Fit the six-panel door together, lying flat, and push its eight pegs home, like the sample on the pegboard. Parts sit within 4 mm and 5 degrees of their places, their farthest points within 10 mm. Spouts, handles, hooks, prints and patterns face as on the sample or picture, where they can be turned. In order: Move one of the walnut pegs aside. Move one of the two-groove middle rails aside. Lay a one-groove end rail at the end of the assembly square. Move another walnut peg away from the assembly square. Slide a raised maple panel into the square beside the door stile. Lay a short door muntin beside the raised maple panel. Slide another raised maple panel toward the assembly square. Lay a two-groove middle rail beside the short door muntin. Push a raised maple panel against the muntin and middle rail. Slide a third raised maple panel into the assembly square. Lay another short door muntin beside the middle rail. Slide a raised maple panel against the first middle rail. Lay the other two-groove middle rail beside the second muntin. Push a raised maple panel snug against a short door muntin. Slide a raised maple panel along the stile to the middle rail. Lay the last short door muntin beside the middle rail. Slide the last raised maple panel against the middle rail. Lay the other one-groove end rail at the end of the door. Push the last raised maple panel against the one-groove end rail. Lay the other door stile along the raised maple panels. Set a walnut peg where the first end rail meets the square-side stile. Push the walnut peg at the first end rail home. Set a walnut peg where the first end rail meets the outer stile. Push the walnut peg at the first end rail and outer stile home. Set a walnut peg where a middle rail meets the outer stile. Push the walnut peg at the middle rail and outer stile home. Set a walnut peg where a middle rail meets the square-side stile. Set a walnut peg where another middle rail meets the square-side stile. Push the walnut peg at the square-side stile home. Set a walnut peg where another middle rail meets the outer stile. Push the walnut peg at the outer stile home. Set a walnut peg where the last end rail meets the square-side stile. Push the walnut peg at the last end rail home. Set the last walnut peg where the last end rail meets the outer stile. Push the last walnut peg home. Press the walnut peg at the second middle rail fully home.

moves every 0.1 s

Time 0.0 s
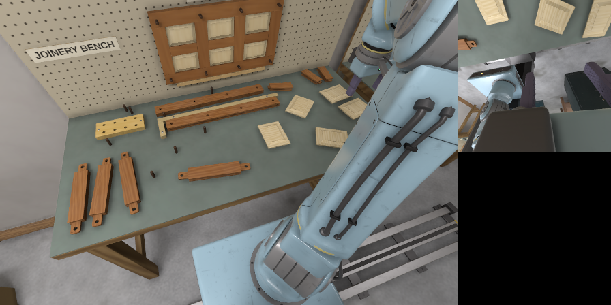C553 R579592365500600501595499530072e547517293

R500500500500500500460
R498504504500500500460
R496509511500500500460
R492518523500500500460
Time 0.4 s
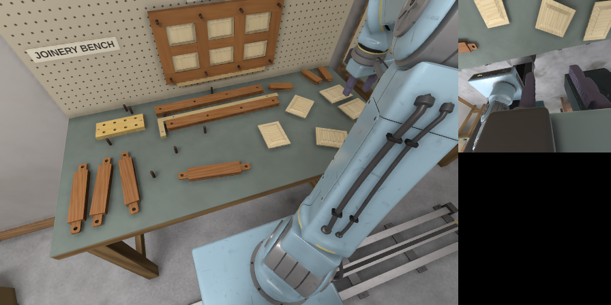C553 R578595368500600501595499530044e548517295

R488528535500500500460
R484535542500500500470
R483537545
R483538546500500500500
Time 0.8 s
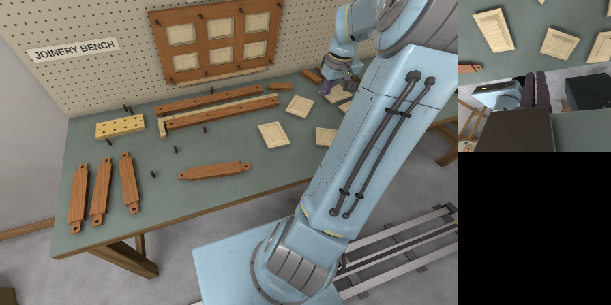C553 R571610387500600500595500531003e554524312

R483540548
R483540548
R483538547
R483538547
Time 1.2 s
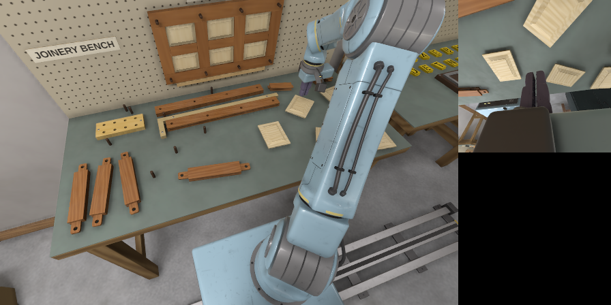C553 R565625405500600500595500531003e557537333

R483538547
R483538546
R484536545
R488527536
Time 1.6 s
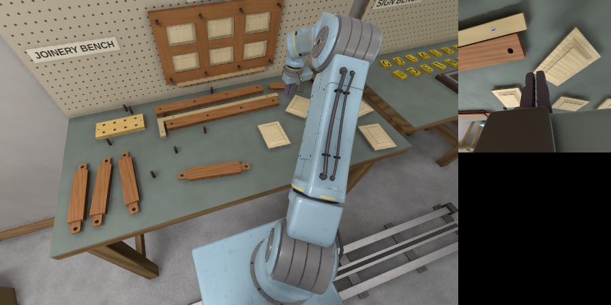C553 R556643427500600500595500531003e554555352

R492519526
R496510515
hold
hold
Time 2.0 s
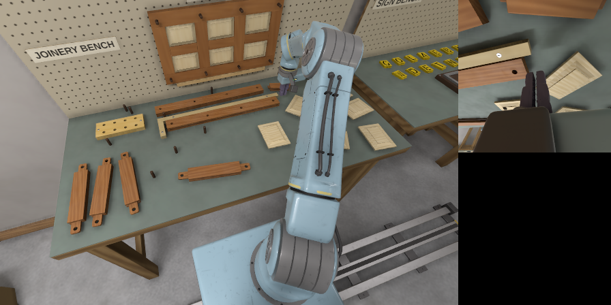C553 R555647433500600500595500531003e552564358

R500499500
hold
R500502499
R501509497
R502516496
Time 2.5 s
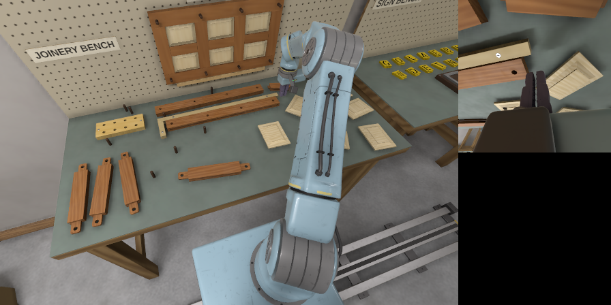C553 R555649432500600500595500531003e552564358

R501520496e507507503
R499518498e505508503
R495511498
R491503497
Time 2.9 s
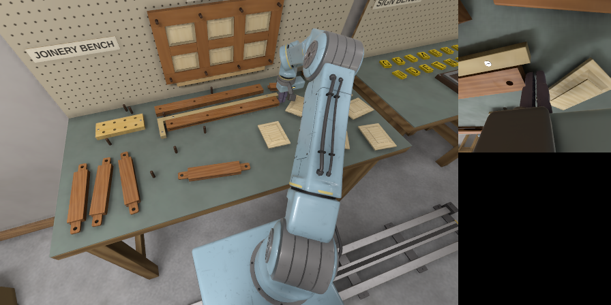C553 R554656431500600500595500531003e554566359

R490499497
R491500497
hold
R496500499
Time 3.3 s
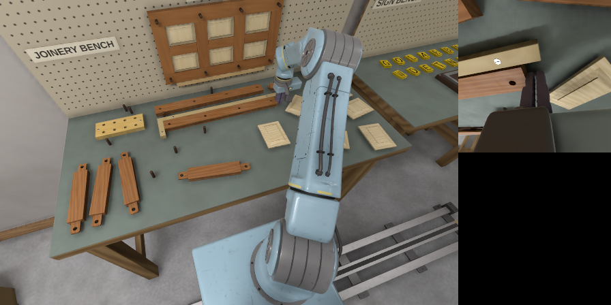C553 R552656430501600501595499530003e552564359

hold
hold
R500498501499500501517
R503493502
R503481501
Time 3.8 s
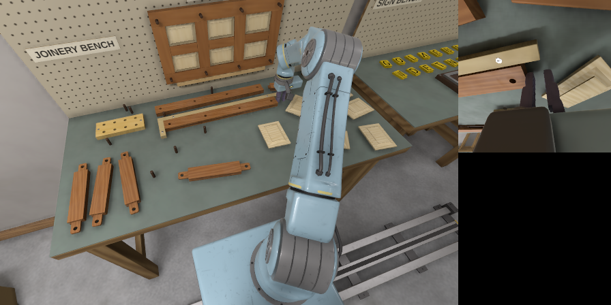C553 R552653430500600500595500530020e553565358

R500471499
R490474493
R479483486
R465492477
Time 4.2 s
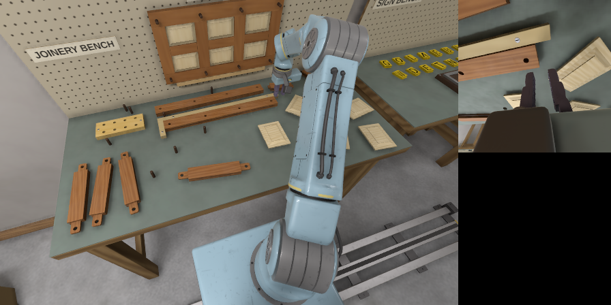C553 R546644426500600500595500530020e550557354

R454497470
R448500466
R447500464
R448500465
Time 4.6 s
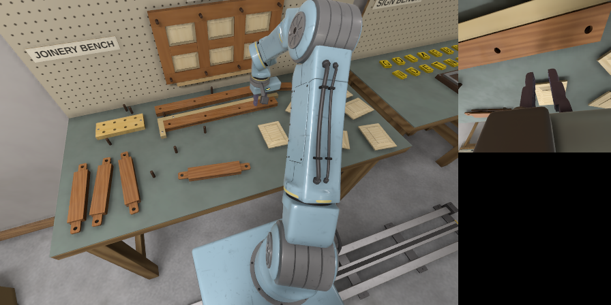C553 R523644411500600500595500530020e539547347

R446500465
R447500465
R448499465
R447499465e474490487
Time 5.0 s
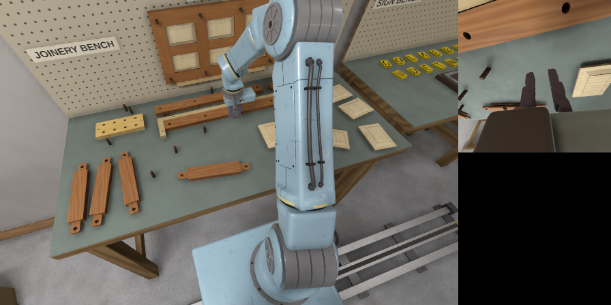C553 R499643396500600500595500530020e527540340

R448500466e474492488
R448501465e471494487
R447500465e470495487
R446500465500499499500e470497487
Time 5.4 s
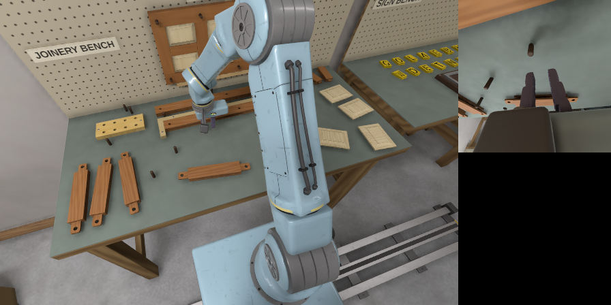C553 R479644383500600500595500530020e514537335

R448500466
R449500466500500500500
R453500469
R466502478
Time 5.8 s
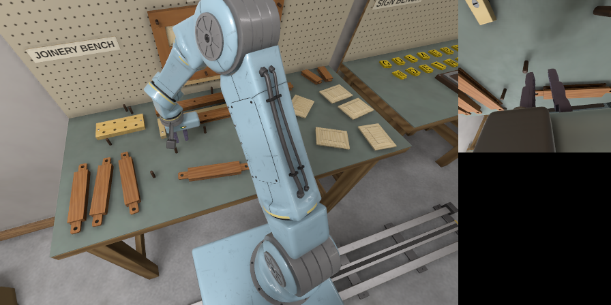C553 R454644367500600500595500531020e501537329

R478504486
R490503494
hold
hold
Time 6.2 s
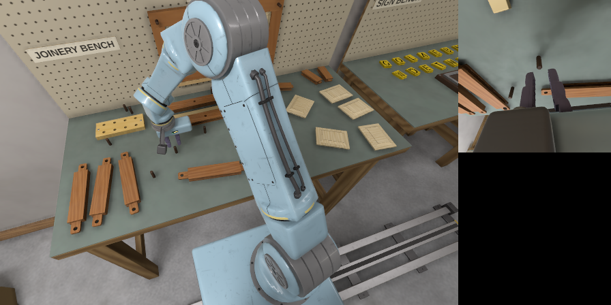C553 R450645365500600500595500531020e497538328

hold
hold
R500508501
R499515502500500501500
R500517502
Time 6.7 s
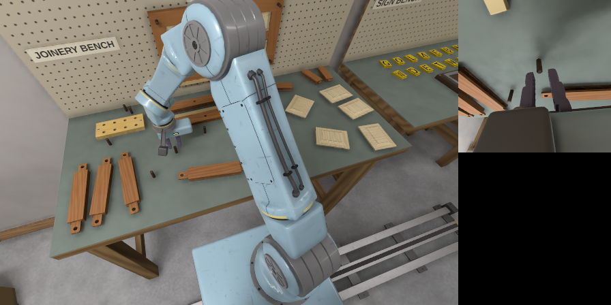C553 R450648365499600500595500531020e496540330

R502515501
R502509501
hold
R500500500
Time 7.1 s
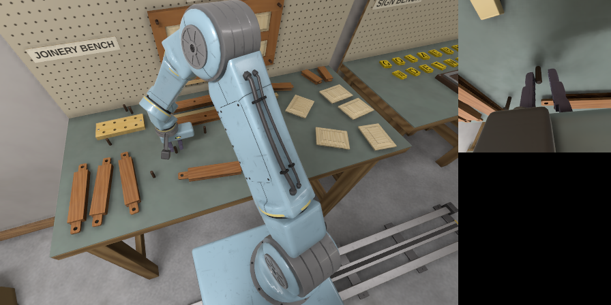C553 R451652365499600500595501531020e495541332

hold
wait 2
R500500500500500500480
hold
hold
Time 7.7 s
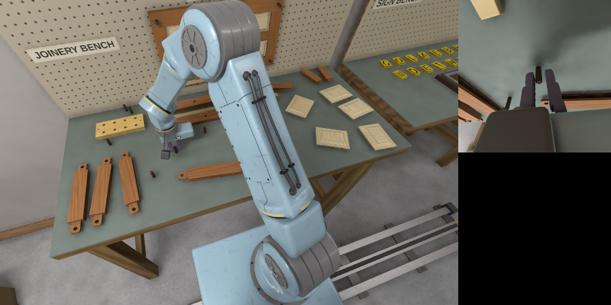C553 R451652366499600500595501531011e495542332

hold
hold
hold
hold
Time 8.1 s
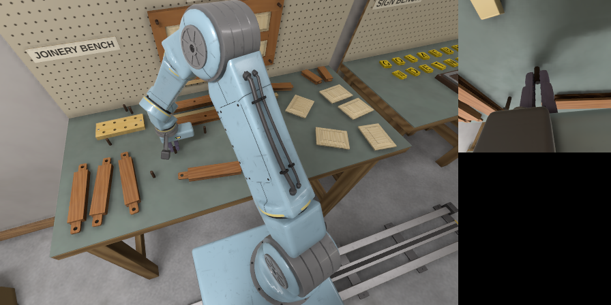C553 R451652366499600500595501531008e495541332

hold
R500492500
R498484500
R491482497
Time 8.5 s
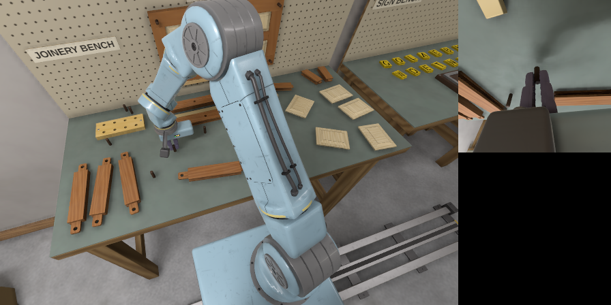C553 R451650365499600500595501531008e496540330

R483486495
R472495492
R467505490
R472511492
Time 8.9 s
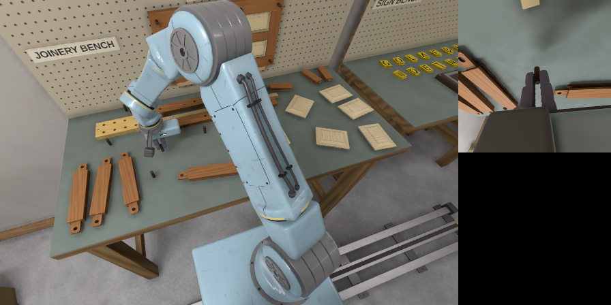C553 R441646363499600500595501531008e490541328

R483512495
R493513498
R497513499
R500509499
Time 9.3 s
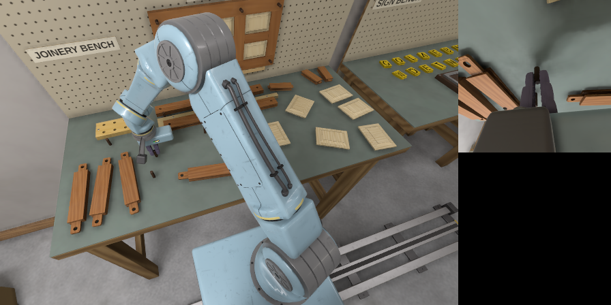C553 R435651361499600500595501531008e486545329

hold
R501501500
hold
R500500500
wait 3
R500500500500500500512
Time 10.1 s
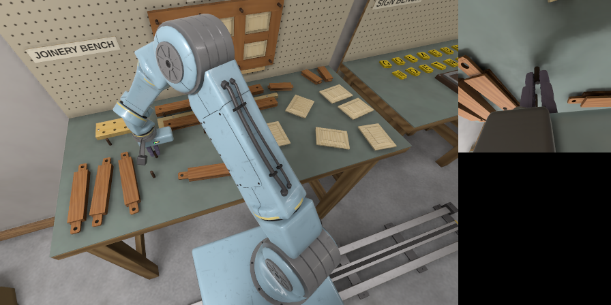C553 R435652361499600500595501531008e485545329

hold
hold
hold
hold
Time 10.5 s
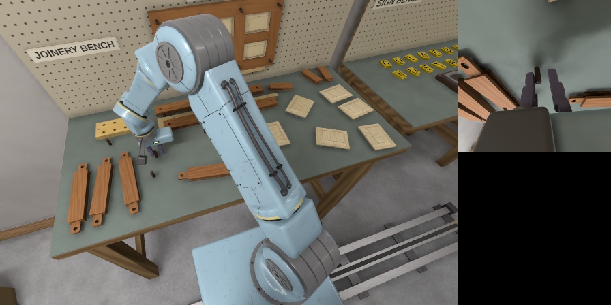C553 R435652361499600500595501531020e485545329

hold
R499492500500500500537
R499484500
R504481499500505500500
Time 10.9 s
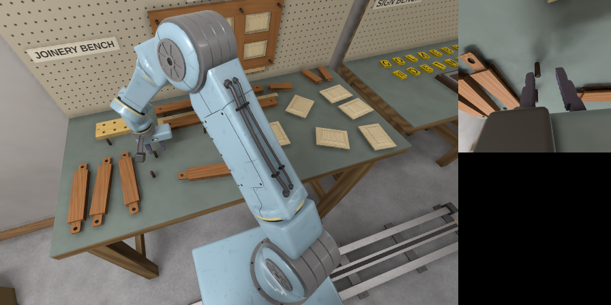C553 R435648361499600500595501530037e486544328

R510483498500511500500
R519489496500520500500
R526497495500527499500
R529500495500530499500
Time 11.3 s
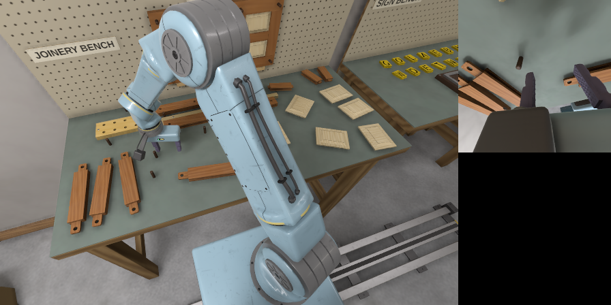C553 R444644359500600501600500497057e490538323

R529500495500530500500
R529500495500530500500
R529500495500530500500
R528500495500530500500
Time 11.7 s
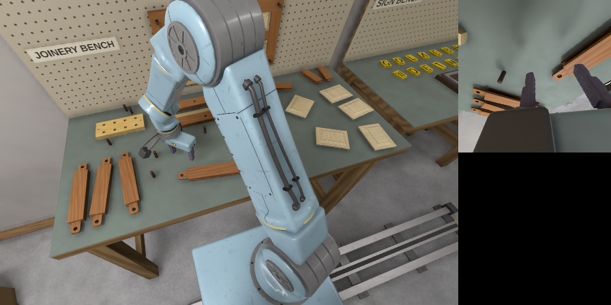C553 R455644357499600501591501458057e494533318

R529500495499530499500
R529500495499529499500
R529500495500530500500
R529500494500530500500
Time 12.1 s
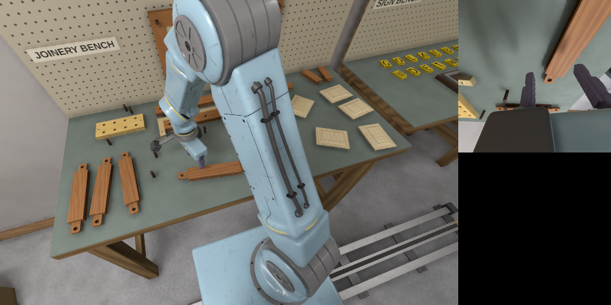C553 R469644354499600500557501418057e498529314

R528500495500529500500
R530502495500529500500
R531505495500527500500
R525508495500517499500
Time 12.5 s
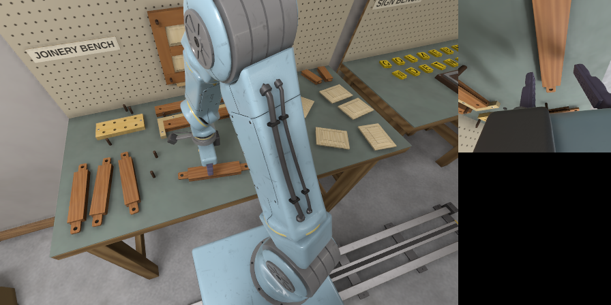C553 R482646352499600501520501402057e501527311

R518510497500508499500
R509507498
hold
hold
hold
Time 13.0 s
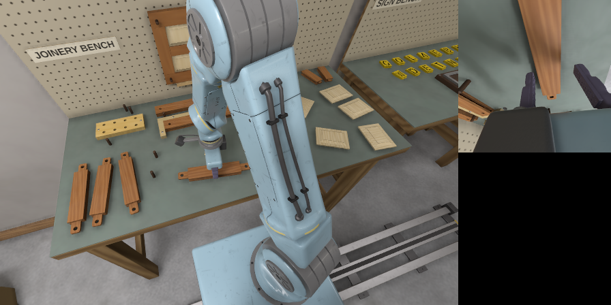C553 R486648351500600500516500401057e502527312

R500508502
R500515502
R500518500
R500516497
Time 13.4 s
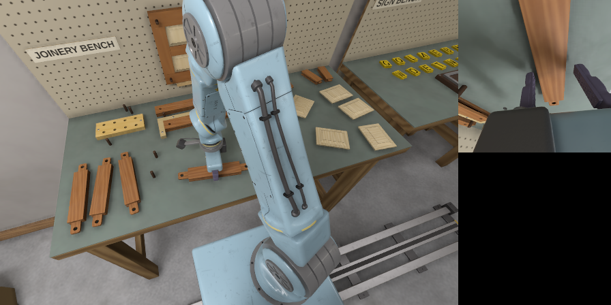C553 R486654351500600500516500401057e499530316

R500510498
hold
hold
hold
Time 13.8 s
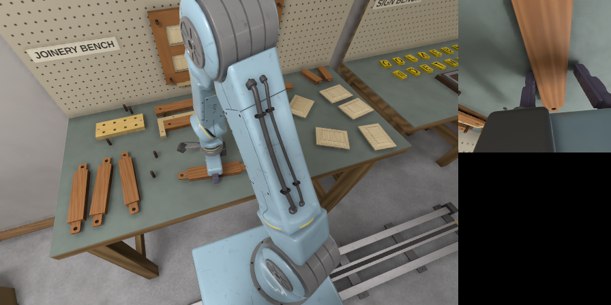C553 R486656351500600501516501401057e498531318

R500500500500500500460
R500500500500500500460
R500500500500500500460
R500500500500500500460
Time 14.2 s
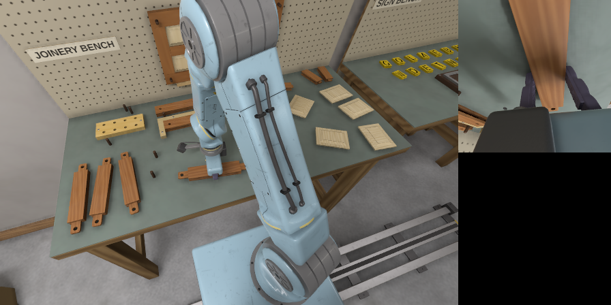C553 R486656351500600501516501401042e498531318

R500500500500500500490
R500500500500500500490
R500500500500500500490
hold
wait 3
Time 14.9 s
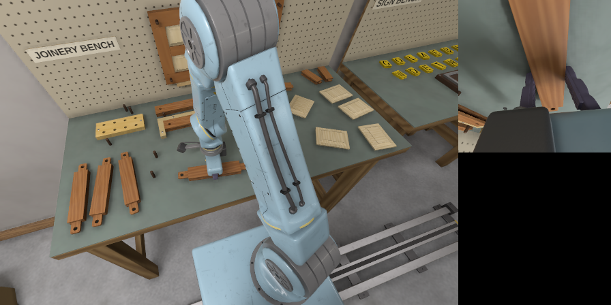C553 R486656351500600500516500401041e498531318

R500490500
R499481497
R498480486500497500500
R495487473500493500500
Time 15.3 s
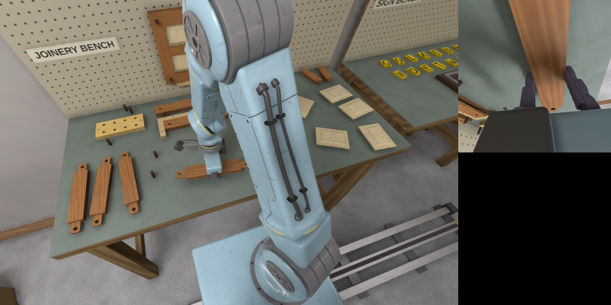C553 R485649347500600501519501402041e500527312

R492497460500491500500
R491505454500491500500
R493510462500493500500
R496512476
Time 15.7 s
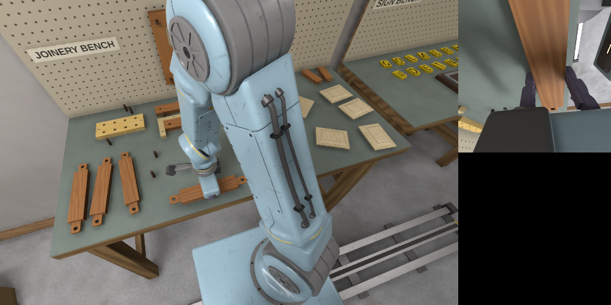C553 R481652330500600501531501405041e499525304

R498514489
R499514497
R500508500
hold
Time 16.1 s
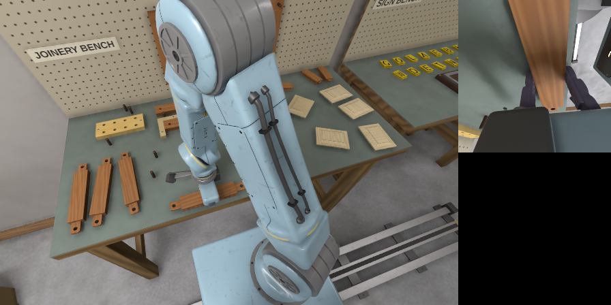C553 R481656328500600501530501405041e495527307

R500501500500500500500
hold
R500500500
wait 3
R500500500500500500515
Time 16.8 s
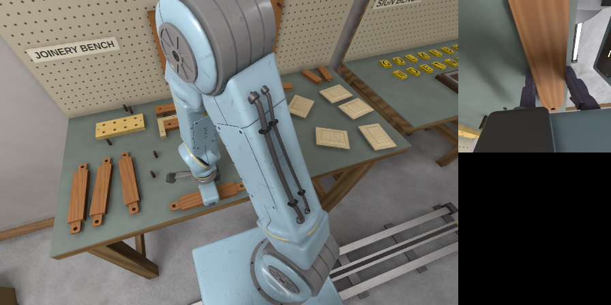C553 R481656328500600500530500405041e495527307

hold
hold
hold
hold
hold
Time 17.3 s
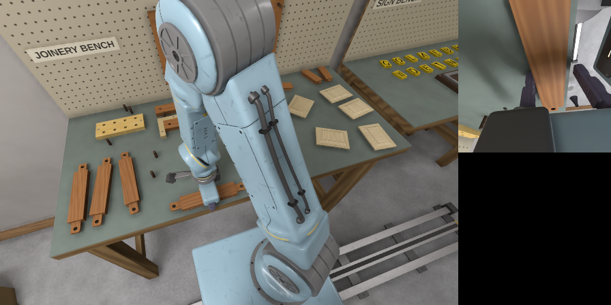C553 R481656328500600500530500405057e495527307

R500491502500500500492
R499481502
R494473500500497500500
R486473499500493500500
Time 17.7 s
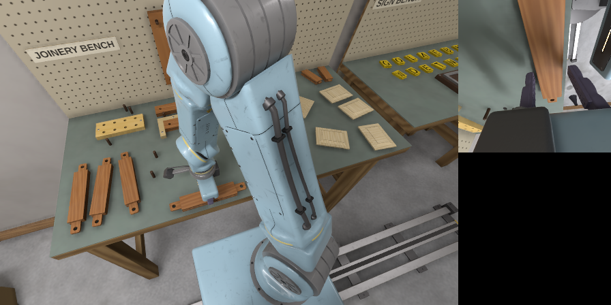C553 R480649328500600500532500405049e499523301

R470482497500486500500
R455493494500479499500
R443499492500474499500
R438501492500471500500
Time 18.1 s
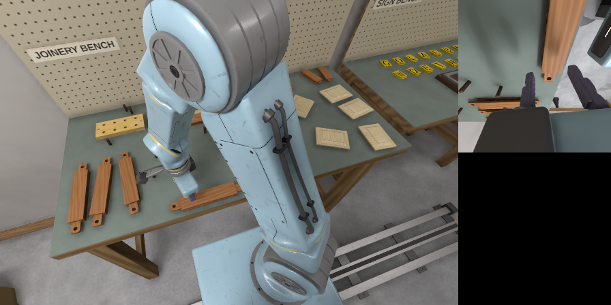C553 R465644326501600500554500416049e494524296

R437501491500470501500
R437501491500471501500
R437500491500471500500
R436500491500470500500
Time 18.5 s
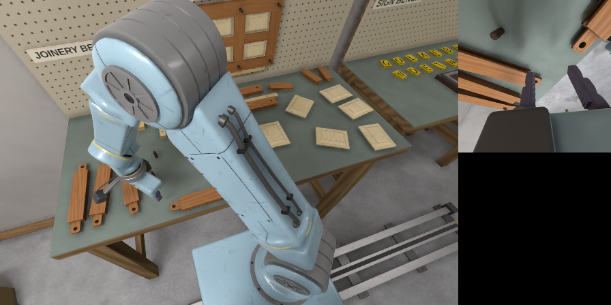C553 R434644322500600501588500452049e481531298

R437501492500470501500
R437501492500471501500
R436500492500471501500
R437501491500471501500
